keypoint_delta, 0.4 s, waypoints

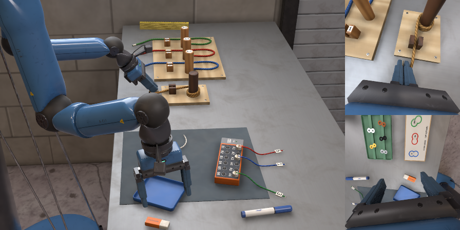R -21 773 875, 12 99 -7, -96 10 -26, 94. L -78 898 1607, 61 79 11, 8 8 -99, 6. Base. Camera 1769, 0 54 84, 100 1 0

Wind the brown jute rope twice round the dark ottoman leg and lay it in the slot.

R500500500 L500501501502503477498499521 B500500500
